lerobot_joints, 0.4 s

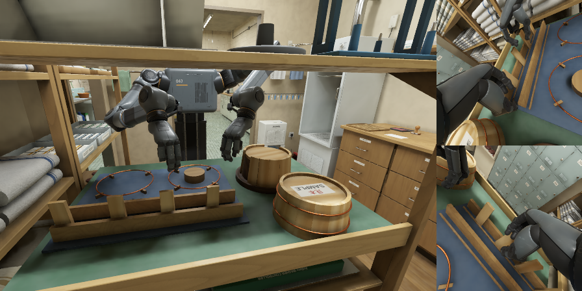R joints 40 36 -34 100 36 -76 29, 657 -122 973, 2 0 -100, 95 31 2, 28, tips 17 25 123, 26 69 125, 6 69 125, -13 40 66. L joints 109 58 -121 106 96 -18 22, 620 84 973, -1 -2 -100, -71 71 0, 28, tips 17 -24 124, 26 -69 125, 6 -69 124, -13 -40 67. Torso joints 666. Base. Camera 1246 -103 1227, -93 21 -32, 21 98 1
{"right_j1.pos": 40.5, "right_j2.pos": 36.1, "right_j3.pos": -33.7, "right_j4.pos": 100.2, "right_j5.pos": 35.7, "right_j6.pos": -76.1, "right_j7.pos": 29.3, "right_grip.pos": 29, "right_thumb_x.pos": 16.9, "right_thumb_y.pos": 24.7, "right_thumb_z.pos": 123.4, "right_index_x.pos": 25.6, "right_index_y.pos": 69.5, "right_index_z.pos": 124.8, "right_middle_x.pos": 5.6, "right_middle_y.pos": 69.5, "right_middle_z.pos": 124.9, "right_ring_x.pos": -13.1, "right_ring_y.pos": 40.1, "right_ring_z.pos": 66.2, "left_j1.pos": 108.6, "left_j2.pos": 58.0, "left_j3.pos": -120.6, "left_j4.pos": 105.5, "left_j5.pos": 95.6, "left_j6.pos": -18.4, "left_j7.pos": 21.8, "left_grip.pos": 30, "left_thumb_x.pos": 16.7, "left_thumb_y.pos": -24.5, "left_thumb_z.pos": 123.6, "left_index_x.pos": 25.6, "left_index_y.pos": -69.5, "left_index_z.pos": 124.6, "left_middle_x.pos": 5.6, "left_middle_y.pos": -69.2, "left_middle_z.pos": 124.1, "left_ring_x.pos": -13.1, "left_ring_y.pos": -40.4, "left_ring_z.pos": 66.6, "t1.pos": 666.1, "forward.pos": 0.0, "left.pos": 0.0, "turn_left.pos": 0.0}

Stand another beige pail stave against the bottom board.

{"right_j1.pos": 39.0, "right_j2.pos": 42.5, "right_j3.pos": -26.9, "right_j4.pos": 92.2, "right_j5.pos": 39.2, "right_j6.pos": -72.3, "right_j7.pos": 25.5, "right_grip.pos": 30, "right_thumb_x.pos": 16.9, "right_thumb_y.pos": 24.7, "right_thumb_z.pos": 123.4, "right_index_x.pos": 25.9, "right_index_y.pos": 69.4, "right_index_z.pos": 124.8, "right_middle_x.pos": 5.6, "right_middle_y.pos": 69.5, "right_middle_z.pos": 124.9, "right_ring_x.pos": -13.2, "right_ring_y.pos": 40.0, "right_ring_z.pos": 66.3, "left_j1.pos": 105.9, "left_j2.pos": 40.1, "left_j3.pos": -117.4, "left_j4.pos": 92.1, "left_j5.pos": 71.3, "left_j6.pos": -26.1, "left_j7.pos": 64.7, "left_grip.pos": 30, "left_thumb_x.pos": 16.6, "left_thumb_y.pos": -24.6, "left_thumb_z.pos": 123.6, "left_index_x.pos": 25.6, "left_index_y.pos": -69.7, "left_index_z.pos": 124.6, "left_middle_x.pos": 5.6, "left_middle_y.pos": -69.2, "left_middle_z.pos": 124.1, "left_ring_x.pos": -13.3, "left_ring_y.pos": -40.4, "left_ring_z.pos": 66.7, "t1.pos": 665.7, "forward.pos": 0.0, "left.pos": 0.0, "turn_left.pos": 0.0}
